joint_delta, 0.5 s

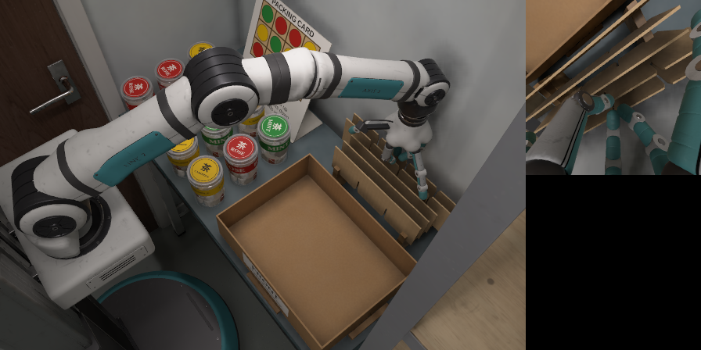R joints 19 57 57 0 66 -19, 729 -225 203, 0 0 -100, 100 1 0, 9, tips 0 -12 147, 111 -36 129, 8 10 147, -8 10 147, -111 -36 129. Torso joints 799. Base. Camera 121 -552 1155, 30 43 -85, 80 -60 -2

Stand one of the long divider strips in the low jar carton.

R500515508497474502499i500500500m500500500r500500500l500500500 B500500500
